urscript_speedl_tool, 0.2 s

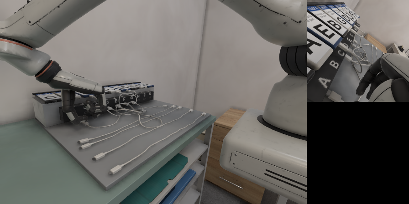R -210 213 484, 12 99 10, 69 -16 71, 4, tips 24 49 155, 26 86 157, 9 62 106, -14 57 94, -30 55 84. Base. Camera 254, 1 27 96, 100 -5 0

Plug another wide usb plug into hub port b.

speedl(in_tool([0.056, -0.020, 0.064, -0.01, 0.01, -0.12]), a=5)
rq_move(248)
set_thumb([0.000, 0.000, 0.000])
set_index([0.000, 0.000, 0.000])
set_middle([0.000, 0.000, 0.000])
set_ring([0.000, 0.000, 0.000])
set_little([0.000, 0.000, 0.000])
set_base([0.000, 0.000, 0.00])
